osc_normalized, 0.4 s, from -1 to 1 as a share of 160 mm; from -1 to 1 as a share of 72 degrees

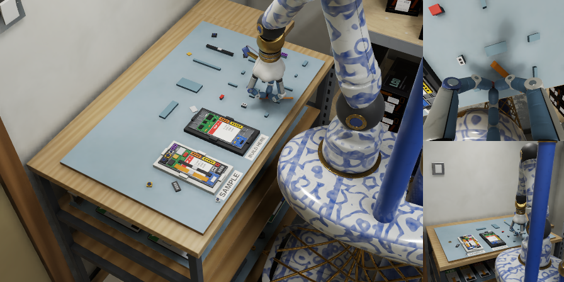R 333 -142 43, 0 -2 -100, -81 -59 1, 7, tips 0 -12 132, 9 6 133, -10 6 133. Base. Camera -15 966 1120, 29 -61 -74, -91 -40 -3

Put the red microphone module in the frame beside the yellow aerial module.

[0.072, 0.566, 0.001, 0.004, 0.004, 0.433, 1.00, 0.000, 0.000, 0.000, 0.000, 0.000, 0.000, 0.000, 0.000, 0.000, 0.000, 0.000, 0.000]
